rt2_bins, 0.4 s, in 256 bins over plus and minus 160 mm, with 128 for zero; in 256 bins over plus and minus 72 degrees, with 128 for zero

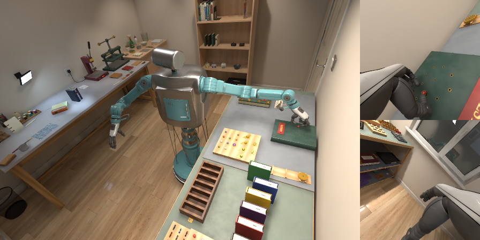R 464 -326 128, 0 0 -100, 100 0 0, 96, tips 15 -12 123, 21 106 124, 4 106 125. L -17 817 67, 1 3 -100, -38 -93 -4, 15, tips 17 -26 106, 17 -68 107, 6 -44 71. Base. Camera 1102 554 1014, -67 -38 -63, -37 92 -15

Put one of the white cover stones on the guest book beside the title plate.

0 128 128 128 128 128 128 0 128 128 128 128 128 128 128 128 128 168 74 143 128 128 94 213 128 128 128 128 128 128 128 128 129 128 128 128
